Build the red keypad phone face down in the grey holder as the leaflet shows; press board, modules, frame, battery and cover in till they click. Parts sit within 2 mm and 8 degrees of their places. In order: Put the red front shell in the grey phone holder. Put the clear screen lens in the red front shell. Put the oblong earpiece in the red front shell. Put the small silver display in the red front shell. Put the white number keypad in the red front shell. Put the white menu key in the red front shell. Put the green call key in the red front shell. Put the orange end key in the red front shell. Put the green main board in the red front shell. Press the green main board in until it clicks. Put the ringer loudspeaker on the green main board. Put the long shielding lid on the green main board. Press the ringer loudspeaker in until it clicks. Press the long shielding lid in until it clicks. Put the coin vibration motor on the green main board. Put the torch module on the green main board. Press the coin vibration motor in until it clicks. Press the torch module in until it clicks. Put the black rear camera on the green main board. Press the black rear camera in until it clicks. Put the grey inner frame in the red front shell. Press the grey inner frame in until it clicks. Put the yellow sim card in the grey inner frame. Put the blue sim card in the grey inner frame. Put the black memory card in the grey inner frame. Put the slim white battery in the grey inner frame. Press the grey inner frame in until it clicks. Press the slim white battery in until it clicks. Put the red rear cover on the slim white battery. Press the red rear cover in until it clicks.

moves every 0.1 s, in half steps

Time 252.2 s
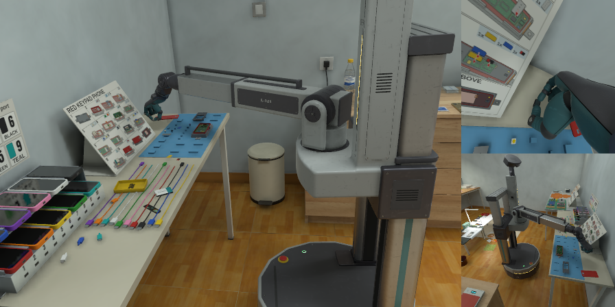C524 R400646681500600500417500556000t518534604i519561604m507533573r492529566l483531558e445597654

B475535501
B480528500
B487519500
B494510500
hold
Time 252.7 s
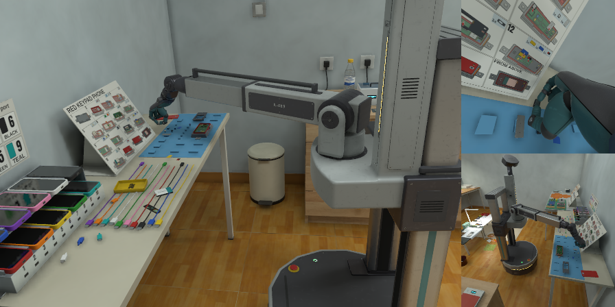C524 R408646667500600500417500556000t518534604i519561604m507533573r492529566l483531558e453597640

hold
hold
hold
hold
R525500493500494498500
